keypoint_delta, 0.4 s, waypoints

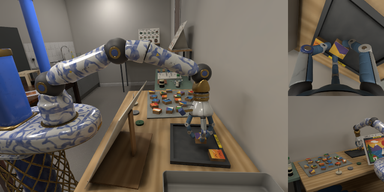R 206 381 515, -1 98 -21, 14 21 97, 37, tips 0 -23 145, 26 11 146, -25 11 146. Base. Camera 448, -2 35 94, 100 6 0

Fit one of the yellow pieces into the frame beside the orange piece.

R500500500503503515498497487t500501500i491498497m508498497 B499439498
